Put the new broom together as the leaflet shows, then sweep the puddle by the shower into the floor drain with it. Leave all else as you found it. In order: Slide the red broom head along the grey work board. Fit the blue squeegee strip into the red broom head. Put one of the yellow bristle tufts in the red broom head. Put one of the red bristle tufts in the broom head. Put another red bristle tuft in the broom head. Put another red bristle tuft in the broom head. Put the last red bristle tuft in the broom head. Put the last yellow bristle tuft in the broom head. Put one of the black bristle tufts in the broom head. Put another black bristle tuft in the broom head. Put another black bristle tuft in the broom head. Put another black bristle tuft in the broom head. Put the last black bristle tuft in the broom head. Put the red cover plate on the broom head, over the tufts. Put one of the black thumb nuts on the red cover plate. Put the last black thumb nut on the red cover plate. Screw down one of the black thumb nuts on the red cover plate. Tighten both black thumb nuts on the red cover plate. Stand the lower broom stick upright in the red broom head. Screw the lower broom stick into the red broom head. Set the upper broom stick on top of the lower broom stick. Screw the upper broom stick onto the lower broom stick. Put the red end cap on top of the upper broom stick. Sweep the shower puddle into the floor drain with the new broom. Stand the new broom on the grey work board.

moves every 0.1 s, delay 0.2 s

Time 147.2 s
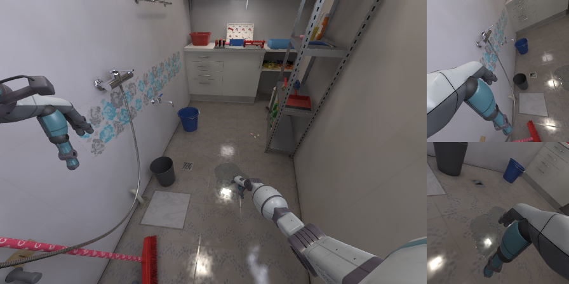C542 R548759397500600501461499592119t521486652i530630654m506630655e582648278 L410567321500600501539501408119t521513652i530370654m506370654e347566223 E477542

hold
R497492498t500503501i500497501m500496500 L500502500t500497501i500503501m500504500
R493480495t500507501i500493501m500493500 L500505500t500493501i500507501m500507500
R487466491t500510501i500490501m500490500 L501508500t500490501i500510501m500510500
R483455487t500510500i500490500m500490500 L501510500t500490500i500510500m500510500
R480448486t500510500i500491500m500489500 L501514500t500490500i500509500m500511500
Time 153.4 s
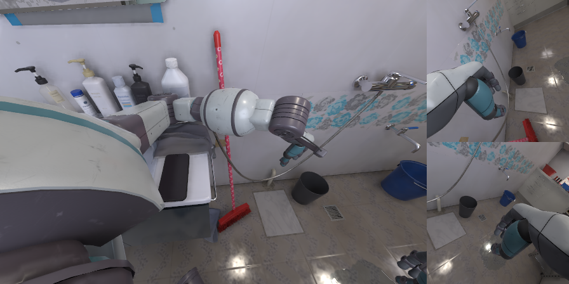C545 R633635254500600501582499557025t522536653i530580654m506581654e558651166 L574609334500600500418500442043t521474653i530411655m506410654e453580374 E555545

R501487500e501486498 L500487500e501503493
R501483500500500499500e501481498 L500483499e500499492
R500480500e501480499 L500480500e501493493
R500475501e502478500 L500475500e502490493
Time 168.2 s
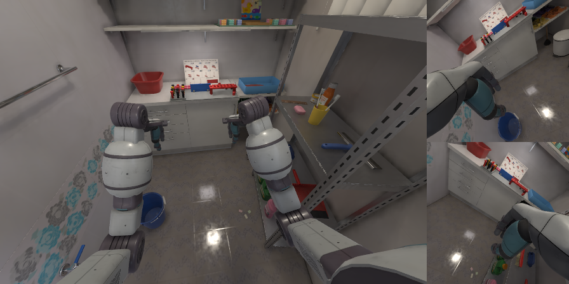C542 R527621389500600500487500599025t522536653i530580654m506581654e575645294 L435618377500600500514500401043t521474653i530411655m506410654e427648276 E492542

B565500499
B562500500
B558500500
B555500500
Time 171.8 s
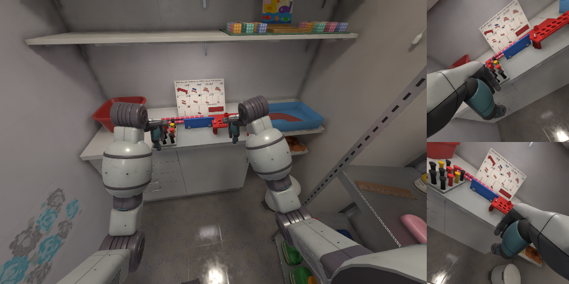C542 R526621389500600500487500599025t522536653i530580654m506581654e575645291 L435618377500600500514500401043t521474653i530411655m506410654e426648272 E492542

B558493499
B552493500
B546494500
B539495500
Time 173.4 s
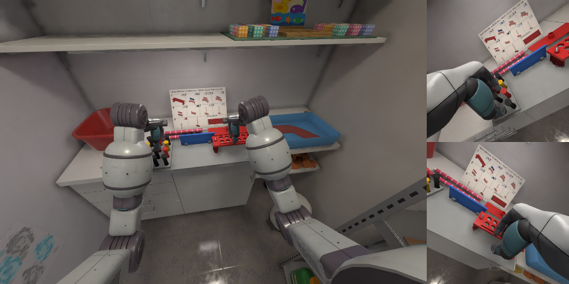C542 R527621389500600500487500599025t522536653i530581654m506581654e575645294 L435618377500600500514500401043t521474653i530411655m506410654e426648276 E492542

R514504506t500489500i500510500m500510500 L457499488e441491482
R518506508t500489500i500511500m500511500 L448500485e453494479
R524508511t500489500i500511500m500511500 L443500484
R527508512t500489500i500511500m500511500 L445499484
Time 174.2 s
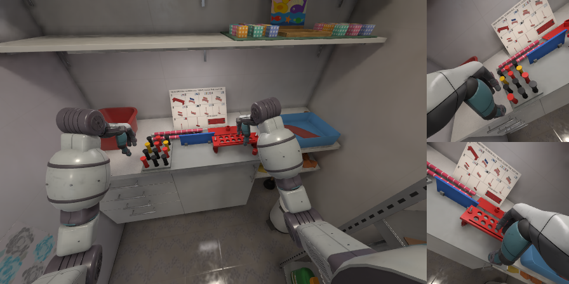C542 R541625396500600500487500599072t521512653i530604654m506604654e582645293 L401618367500600500514501401043t521474653i530411655m506410654e398644263 E492542

R525507511t500489500i500511500m500511500 L444499485
R522507510t500491500i500508500m500508500 L447500485e481495483
R517506507 L456500487
R511503505 L467499490
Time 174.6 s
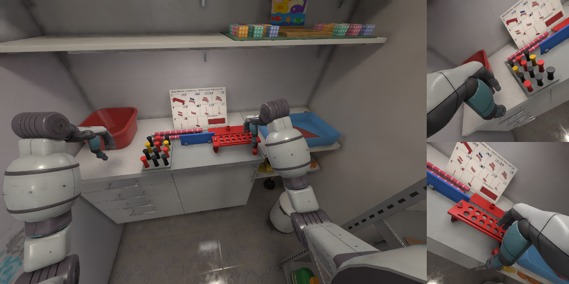C542 R552628400500600500487500599100t521498653i530619655m505618654e588644291 L378617361500600500513500401043t521474653i530411655m506410654e388642256 E492542

R506502503500500500500 L482500494
L493500498
L500501500500500500500
hold
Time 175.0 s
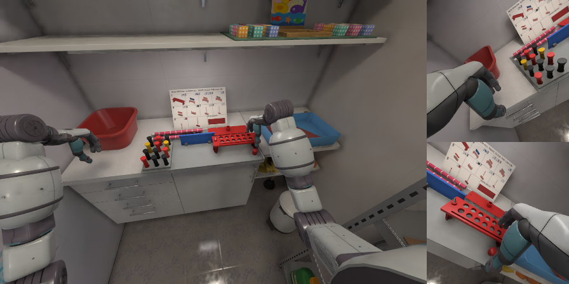C542 R556630402500600500487500599106t521494653i530621655m505621654e590643291 L367617357500600500513500401043t521474653i530411655m506410654e383640251 E492542

hold
hold
hold
R499500499
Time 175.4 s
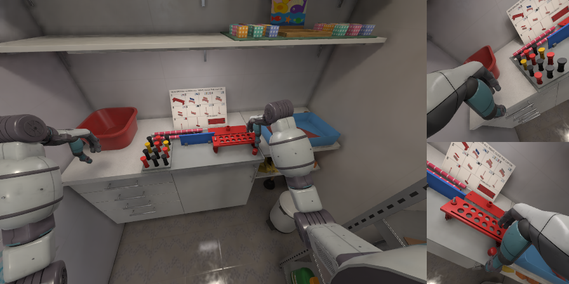C542 R556630402500600500487500599106t521494653i530621655m505621654e590643291 L367617357500600500513500401043t521474653i530411655m506410654e383640251 E492542

hold
hold
hold
B503502500
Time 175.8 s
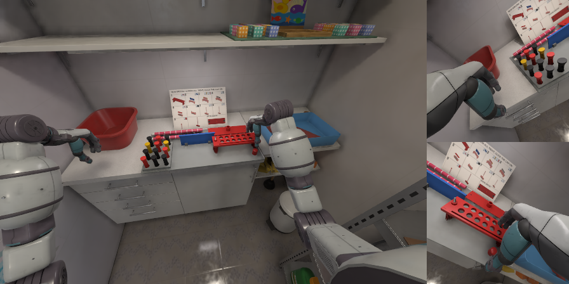C542 R556630402500600500487500599106t521494653i530621655m505621654e590643291 L367617357500600500513500401043t521474653i530411655m506410654e383640251 E492542

B514508501
B528517503
B540524505
B544527505
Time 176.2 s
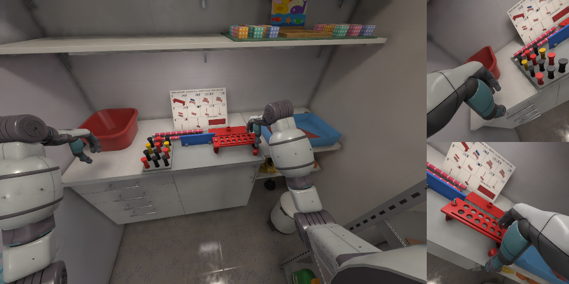C542 R555629402500600501487499599106t521494653i530621655m505621654e590643291 L366616358499600501513501401043t521474653i530411655m506410654e382640252 E492542

B540524504
B529517503
B513507501
hold
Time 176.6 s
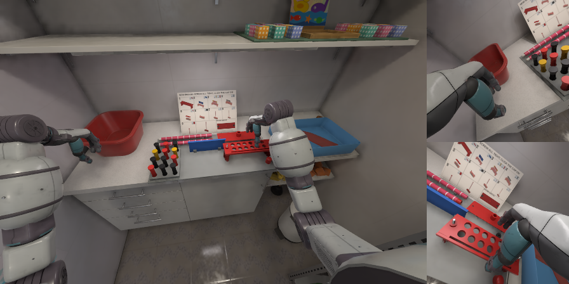C542 R556631401501600499487501599106t521494653i530621655m505621654e592643289 L367619357501600499513499401043t521474653i530411655m506410654e385640249 E492542

hold
L502497498
hold
hold
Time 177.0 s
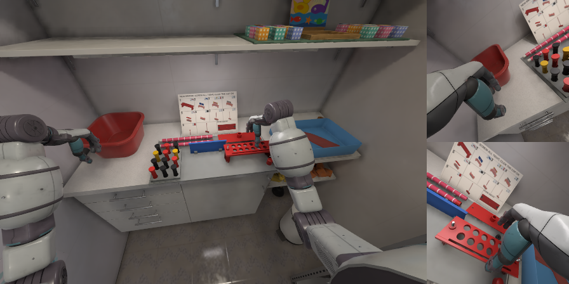C542 R555630402500600500487500599106t521494653i530621655m505621654e589643292 L366616358500600500513500401043t521474653i530411655m506410654e382640253 E492542

hold
hold
hold
hold
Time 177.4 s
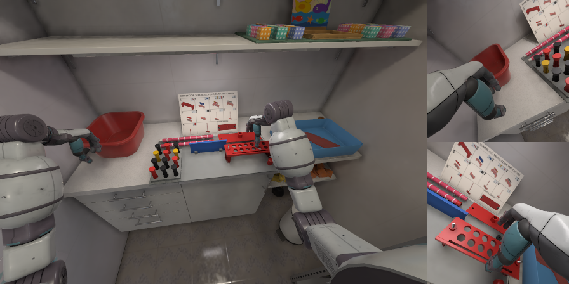C542 R556630402500600500487500599106t521494653i530621655m505621654e591643290 L367617357500600500513500401043t521474653i530411655m506410654e383640251 E492542

hold
R499511501
R499523501
R500536500
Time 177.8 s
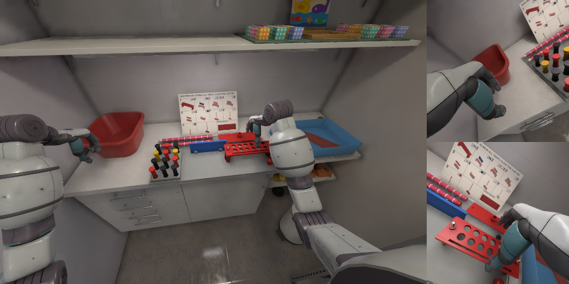C542 R556630402500600500487500599106t521494653i530621655m505621654e590643291 L367617357500600500513500401043t521474653i530411655m506410654e383640251 E492542

R500541500
R500537500
R499528500
R499514500
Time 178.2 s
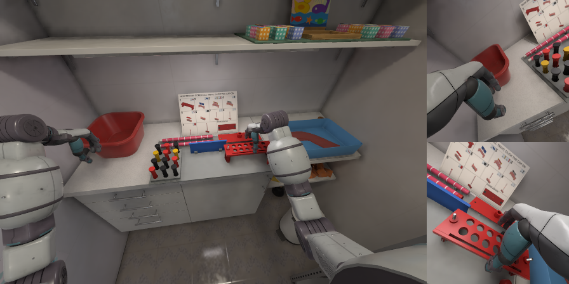C542 R556644402500600499487501599106t521494653i530621655m505621654e590647285 L367617357500600500513500401043t521474653i530411655m506410654e383640252 E492542

hold
hold
hold
hold
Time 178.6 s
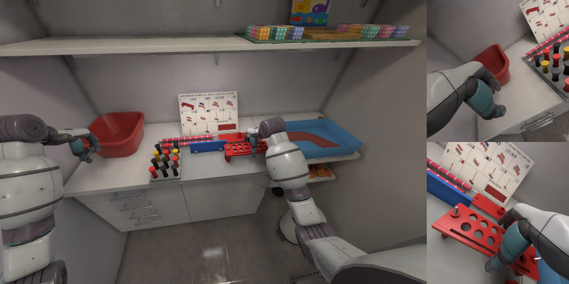C542 R555650402500600500487500599106t521494653i530621655m505621654e590649281 L367617357500600500513500401043t521474653i530411655m506410654e383640252 E492542

hold
R501500501
hold
hold
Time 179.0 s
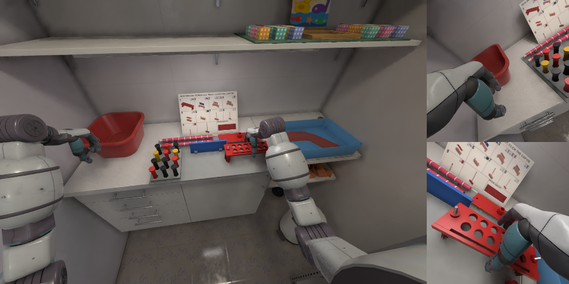C542 R555650402500600500487500599106t521494653i530621655m505621654e590649281 L367617357500600500513500401043t521474653i530411655m506410654e383640251 E492542

hold
Rt500504500i500496500m500496500
R500500499t500508500i500493500m500492500
Rt500510500i500490500m500490500
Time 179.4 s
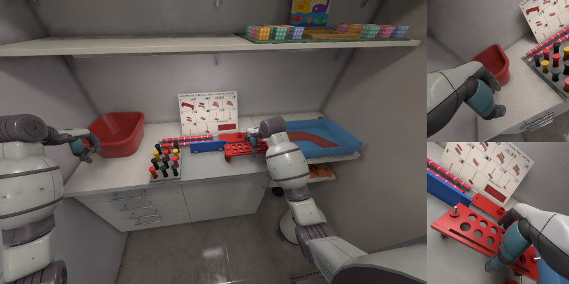C542 R556650402500600500487500599106t521495653i530621655m505621654e590649281 L367617357500600500513500401043t521474653i530411655m506410654e383640251 E492542

Rt500511500i500490500m500489500
Rt500501500i500495500m500495500
Rt500506500i500497500m500498500
Rt501521500i500489500m500495500
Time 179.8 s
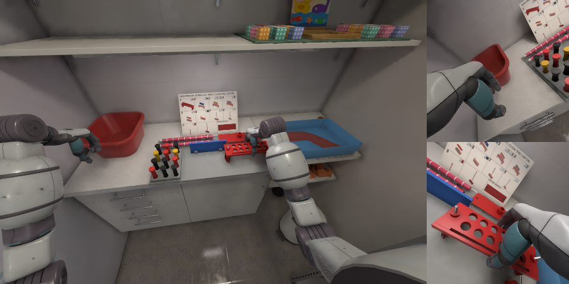C542 R556650402500600500487500599087t521503653i530611654m506611654e590649281 L367617357500600500513500401043t521474653i530411655m506410654e383640252 E492542

Rt501535498i500480500m500490500
Rt502538497i500477499m500488499
Rt502538496i499476499m501486499
R500499499t502537496
